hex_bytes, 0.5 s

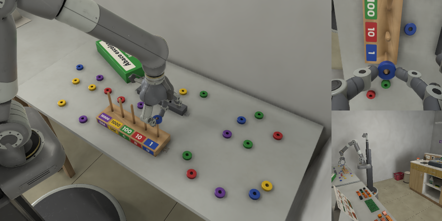R -44 732 652, 0 100 0, 58 0 82, 28, tips 0 -27 176, 30 94 177, 0 25 178, -30 94 177. Base. Camera 880, -1 73 68, 100 2 0

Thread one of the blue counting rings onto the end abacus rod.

7FF804B8B800800800E8F800800800800800800800800800800800800800800800
